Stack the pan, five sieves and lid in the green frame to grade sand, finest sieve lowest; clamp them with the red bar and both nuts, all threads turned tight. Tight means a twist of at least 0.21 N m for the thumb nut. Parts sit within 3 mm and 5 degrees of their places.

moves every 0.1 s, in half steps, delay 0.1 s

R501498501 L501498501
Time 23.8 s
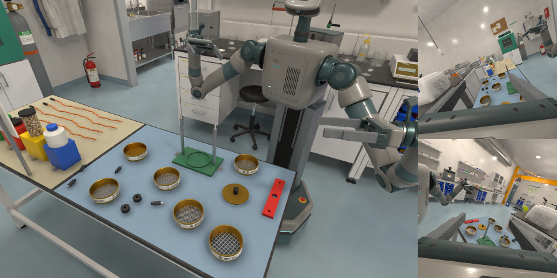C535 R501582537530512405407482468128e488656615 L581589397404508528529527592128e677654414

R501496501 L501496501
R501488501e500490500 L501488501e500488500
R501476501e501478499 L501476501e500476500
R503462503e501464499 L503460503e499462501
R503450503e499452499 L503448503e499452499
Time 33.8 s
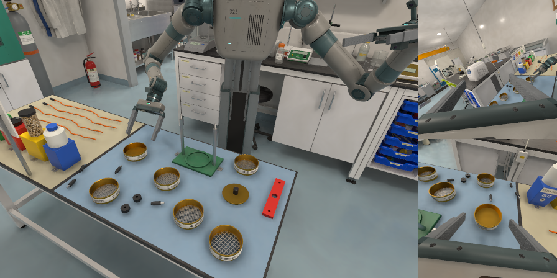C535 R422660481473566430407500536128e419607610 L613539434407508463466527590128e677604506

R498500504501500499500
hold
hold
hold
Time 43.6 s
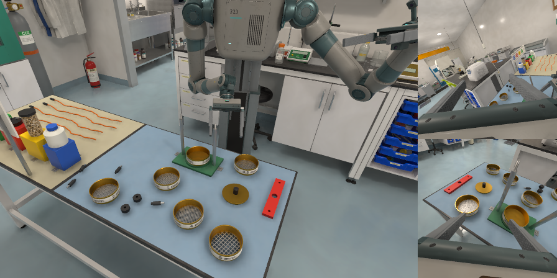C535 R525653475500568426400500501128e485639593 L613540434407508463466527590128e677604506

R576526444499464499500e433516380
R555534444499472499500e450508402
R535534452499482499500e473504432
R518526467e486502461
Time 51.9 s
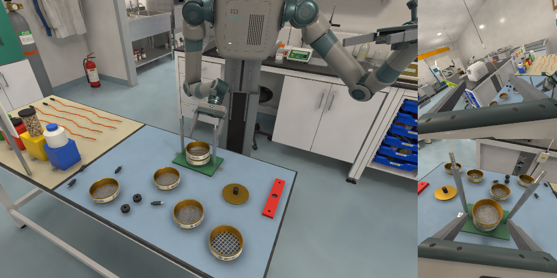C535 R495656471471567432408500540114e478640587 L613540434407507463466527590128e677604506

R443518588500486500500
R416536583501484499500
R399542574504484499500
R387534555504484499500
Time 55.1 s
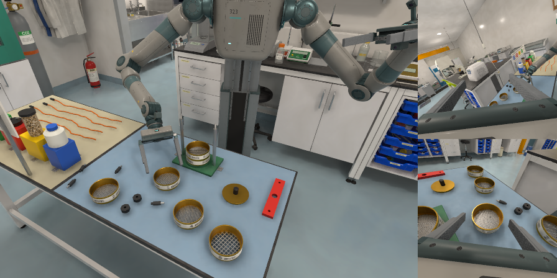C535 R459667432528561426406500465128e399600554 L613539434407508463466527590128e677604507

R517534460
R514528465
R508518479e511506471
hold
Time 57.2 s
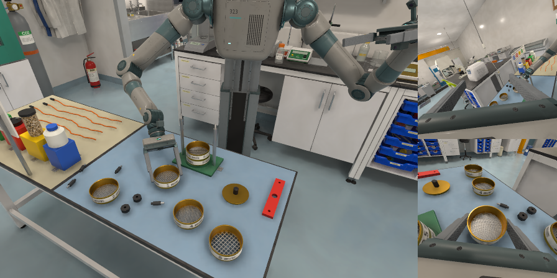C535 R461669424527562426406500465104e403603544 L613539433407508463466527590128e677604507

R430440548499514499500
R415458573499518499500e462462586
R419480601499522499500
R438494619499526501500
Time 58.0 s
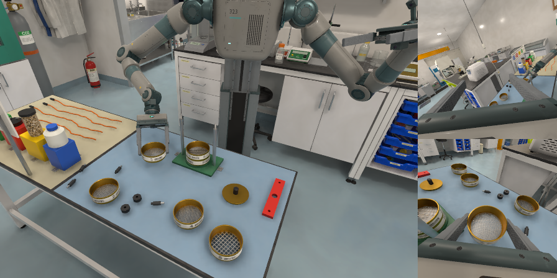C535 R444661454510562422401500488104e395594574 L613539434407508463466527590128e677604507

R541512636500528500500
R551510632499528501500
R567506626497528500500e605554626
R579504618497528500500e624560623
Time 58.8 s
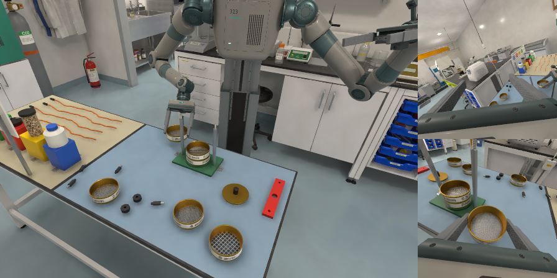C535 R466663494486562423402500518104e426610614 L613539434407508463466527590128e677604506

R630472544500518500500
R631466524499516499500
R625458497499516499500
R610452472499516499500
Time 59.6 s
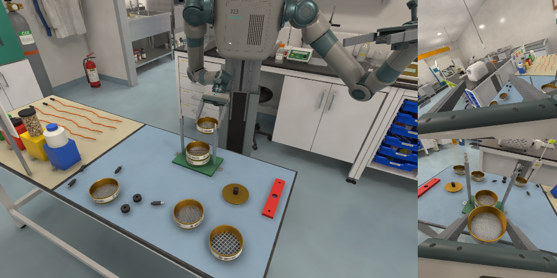C535 R501650490470561427407499537104e482629616 L613539434407508463466527590128e677604506

R468476380499514499500
R459492391499510499500
R456508405
R458516419
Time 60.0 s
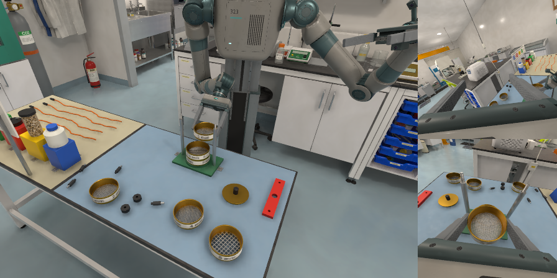C535 R497647470465561429411500545104e494639594 L613540433407508463466527590128e677604506

R465518435500502500500
R471516451
R480508469
R489502485
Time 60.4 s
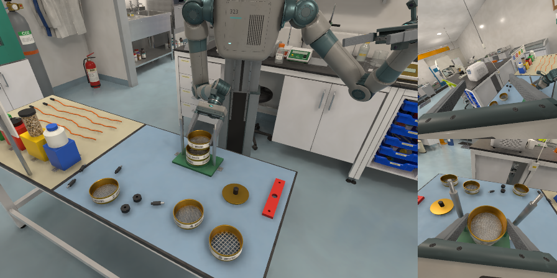C535 R491650459464561430411500546104e491642582 L613540433407508463466527590128e677604506

hold
hold
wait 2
R496506504
R493514504
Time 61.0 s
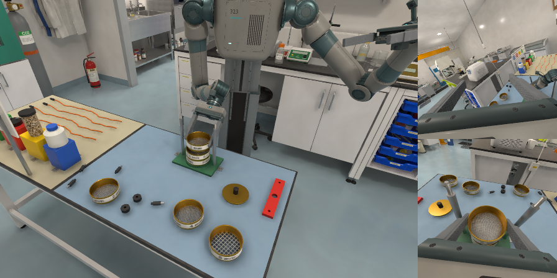C535 R490650458464561430411500546104e490642580 L613540434407508463466527590128e677604506

R493520504
R497520503
R499520501
R500520503
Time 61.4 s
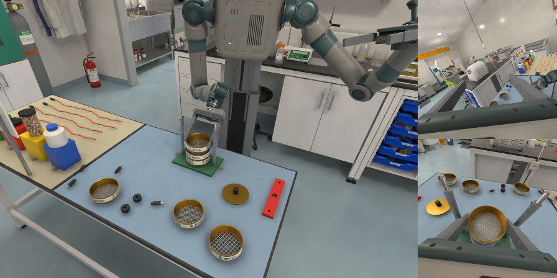C535 R489653458464561430411500546104e489642581 L613540434407508463466527590128e677604506

hold
hold
hold
R498502504500500500510
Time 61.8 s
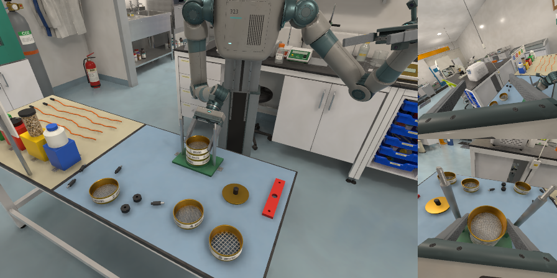C535 R490656458464561430411500546104e488642582 L613539434407508463466527590128e677604506

hold
hold
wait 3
R499500501
hold
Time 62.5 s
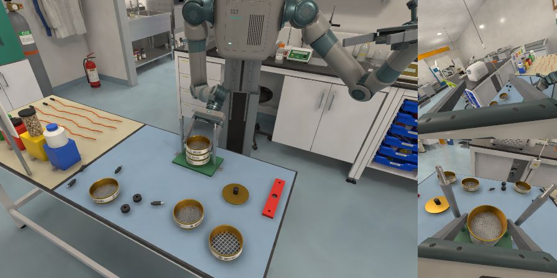C535 R490656458464561430411500546114e488642582 L613540434407508463466527590128e677604506

R501496504
R508486520
R517474539
R529460561e532488547
R535450574e539484560
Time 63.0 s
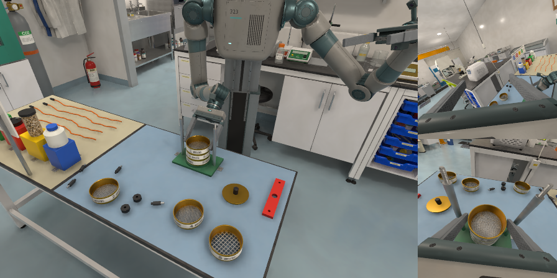C535 R491655460464562430411500546114e489641584 L613540433407508463466527590128e677604506

R523454582497500503500e524478573
R501464584493500504514e495474586
R465480586487500507500
R434496588484500509500
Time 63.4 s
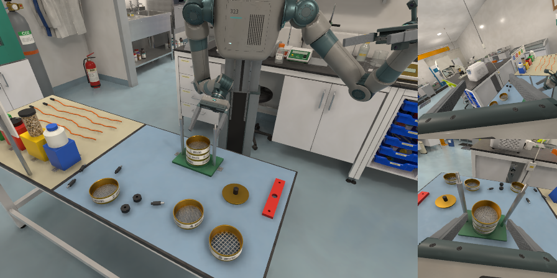C535 R495647473464560429411500546128e493638595 L613540434407507463466527590128e677604506

R406508581481500509500
R388518570481500509500
R377522553486502508500
R371526534490504507500
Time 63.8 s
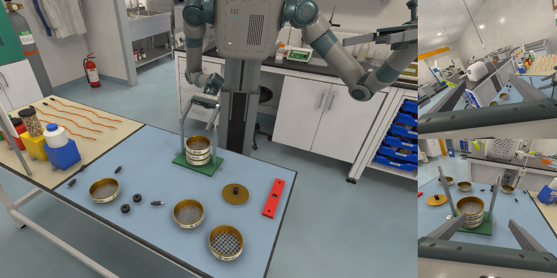C535 R482648486461551424411500546128e476630615 L613539434407507463466527590128e677604506

R368524510496506504500
R366524487500508500500
R368520463504510499500
R373516445507510496500
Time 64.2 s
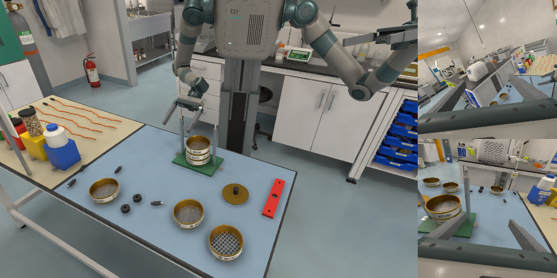C535 R461652489458547422412500548128e457623620 L613539434407507463466527590128e677604506

R384508430507506496500
R392504418
R402498408504500499500
R409498399501498499500e425502403
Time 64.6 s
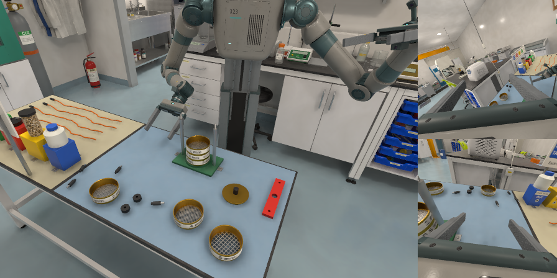C535 R441654478456550426414500551128e441623608 L613540433407508463466527590128e677604506

R417496392500496500500e432500399
R426498386500494500500e439498398
R433500383500494500500e448498393
R440506379501494499500e456498391
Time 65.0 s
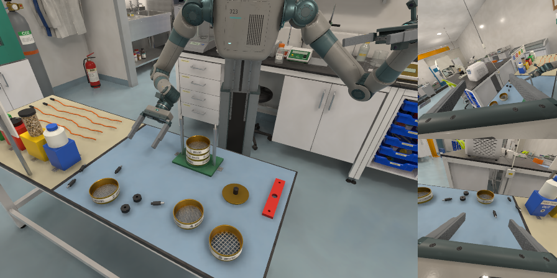C535 R427655460457551425413500549128e429624591 L613539434407508463466527590128e677604506

R444512377501494499500e467500387
R448518379503494497500e475500387
R454526385
R458530395
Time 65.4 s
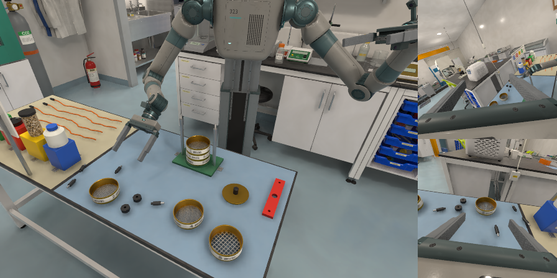C535 R417657439460552424412500547128e423624573 L613540433407508463466527590128e677604507

R465530418501498499500
R474526442
R486516470
hold
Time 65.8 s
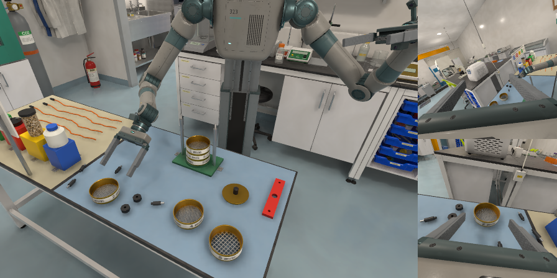C535 R411661424461553424411500546128e423624559 L613540433407508463466527590128e677604507

hold
hold
hold
hold
R492510488
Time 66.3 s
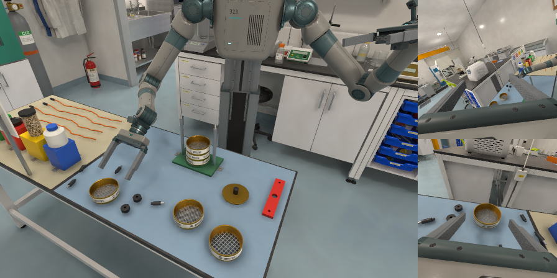C535 R410663422462553424411500545128e423624557 L613539434407508463466527590128e677604507

R486520473
R478530458
R475534452
R472534452
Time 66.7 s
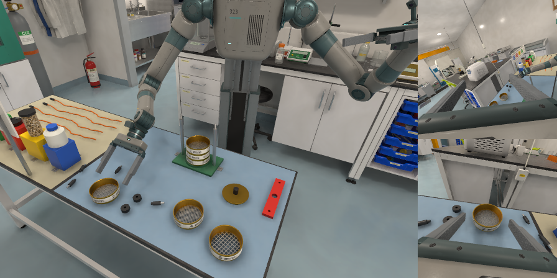C535 R408666417462553424411500545128e424624553 L613539434407508463466527590128e677604507

R475532452
R476528459e518502451
R480524467
R487514480
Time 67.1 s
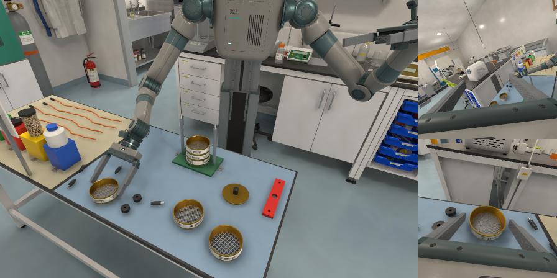C535 R404672409462553424411500545128e425624545 L613539433407508463466527590128e677604507

hold
R499500499
hold
R499498501500500500460
R499498501500500500460
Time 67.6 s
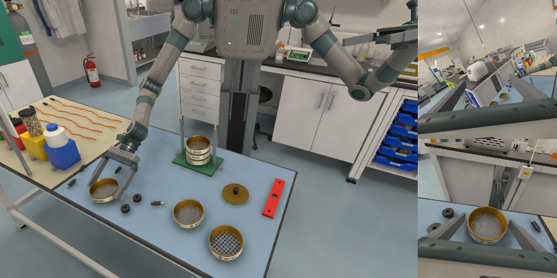C535 R403673407462553424411500545128e427624542 L613539434407508463466527590128e677604507

R499498501500500500460
R500498503500500500490
R500498503500500500490
R500498503500500500490
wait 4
R501474501
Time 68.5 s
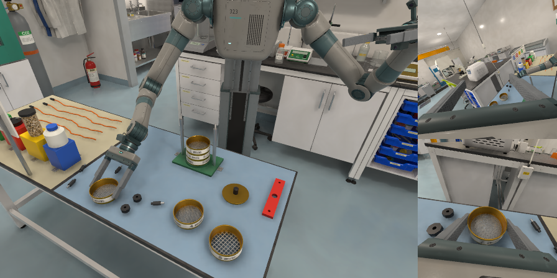C535 R402673407462553424411500545104e427624542 L613539434407508463466527590128e677604507

R506448503
R522416504
R548400508
R574396513e501502501
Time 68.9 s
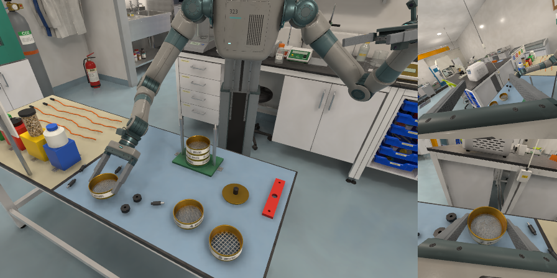C535 R404665407462553425411500545104e424622543 L613539433407508463466527590128e677604507

R594400517
R608408520
R612412522
R615416525
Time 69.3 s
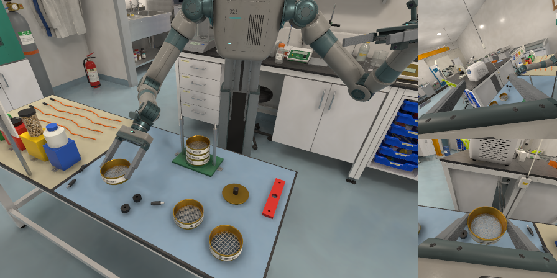C535 R420649410462553425411500545104e425623543 L613539434407508463466527590128e677604507

R615418527e546524476
R618426525500504500500e565530465
R622434521500508500500e586534451
R625440521500512500500
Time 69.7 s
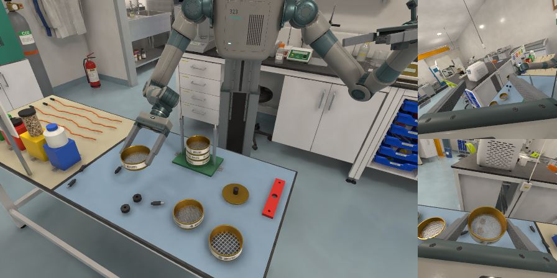C535 R439636414461553425411500546104e432627540 L613539434407508463466527590128e677604507

R628444527499514501500
R623446542499512501500
R618448560500510500500
R606448579499504499500e581524491
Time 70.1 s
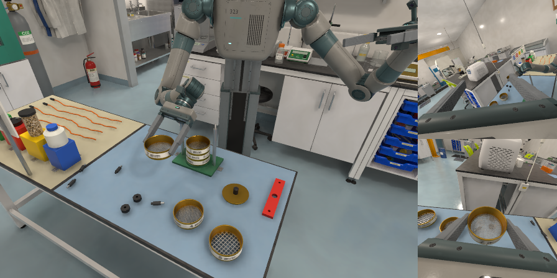C535 R459627419455553428415499552104e447632532 L613540433407508463466527590128e677604507

R595448592e571524506
R586452603499496499500e564524523
R582458610500494500500e580530540
R577466616500492500500e599536566
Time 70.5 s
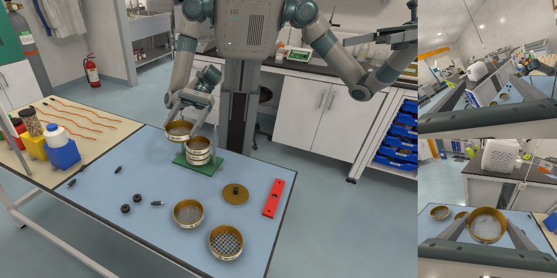C535 R475619434456553427414500552104e459636532 L613539434407508463466527590128e677604507

R572476616500490500500e603536585
R559492606500492500500e574528589
R546514585500492500500e539518587
R529540558
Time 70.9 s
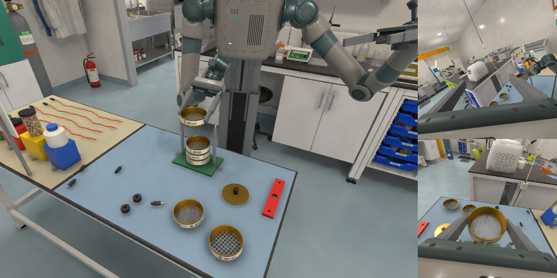C535 R487616452460553425412500547104e474641545 L613540434407507463466527590128e677604507

R514562533
R505576514
R501582507
R498584504
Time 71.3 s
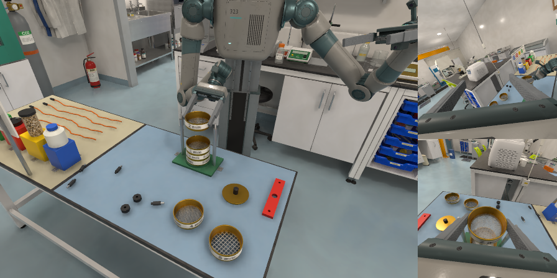C535 R490626457461553425411500546104e473643558 L613540433407508463466527590128e677604506

R498584504
R498574504
R500560503
R500538503
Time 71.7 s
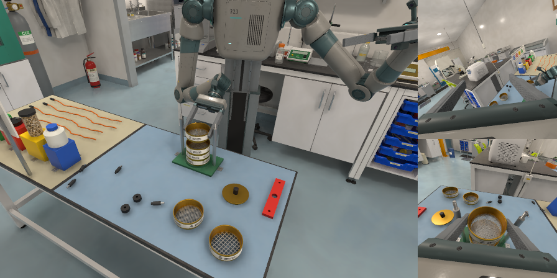C535 R490639458461553425411500546104e468642566 L613539434407508463466527590128e677604506

hold
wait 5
R497496503
hold
hold
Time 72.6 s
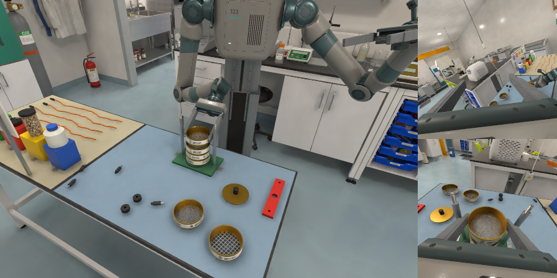C535 R490643458461553425411500546104e466642569 L613540434407508463466527590128e677604506

R497498503
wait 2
R497504503
R497510503
R497518503
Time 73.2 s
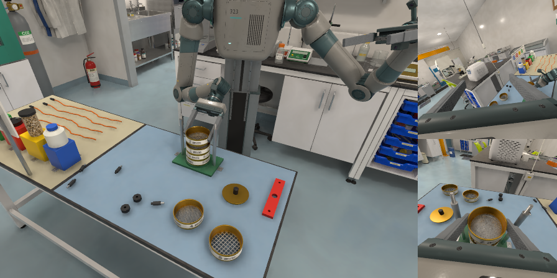C535 R489643458461553425411500546104e466642569 L613540434407508463466527590128e677604506

R497520503
R500520503
R500520503
hold
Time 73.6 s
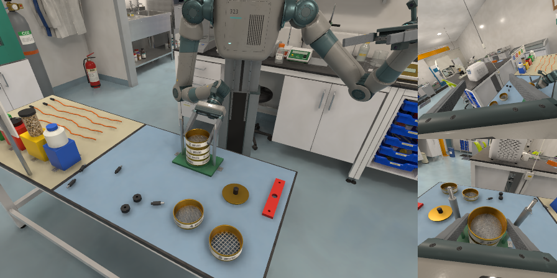C535 R489647458461553425411500546104e465641570 L613540434407508463466527590128e677604506

hold
hold
R497504503500500500510
R497504503500500500509
hold
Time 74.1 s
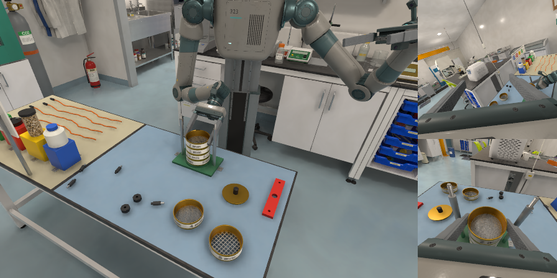C535 R489648458461553424411500546104e465641571 L613540434407508463466527590128e677604506

hold
R501496504 L496500501499500499500
R509484522 L485512492489500494500
R520472539 L470530479477498486500
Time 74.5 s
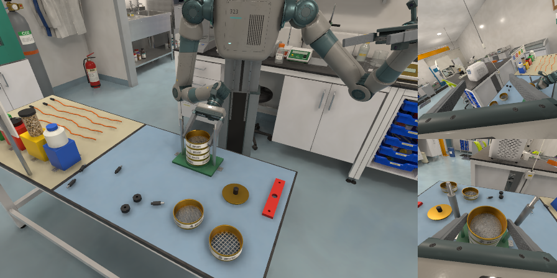C535 R489648458461553424411500546113e465641571 L613540433407508463466527590128e677604506

R530458562 L449554462459498476500
R537450569 L433574450445498467500
R542448554501498499500 L419588444437502458500
R546450523503496500500 L413594444433504453500e439540475
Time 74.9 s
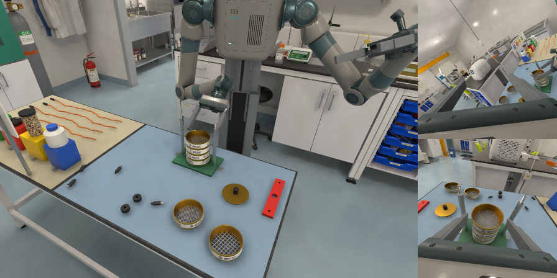C535 R494642467462553424411500545113e469641576 L605549427409512460471552580128e672608504

R551450475503494500500 L410596447431506449500e442534475
R552448436500490500500 L410598450430508445500e444532478
R547450400500488500500 L409598454430512442500e450524478
R536454383501488499500 L407600458429516440500
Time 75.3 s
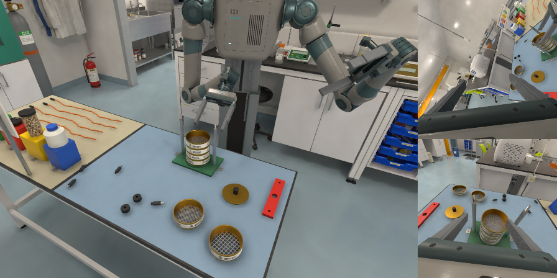C535 R503633463465554424409500542113e478643570 L590565417412522457495584554128e662615500

R514462373504492499500 L405600462429522438500
R491472375507494496500 L404600463426526435500
R457484388510500493500 L405600468425530433500
R423498405516506491500 L405600471424534432500
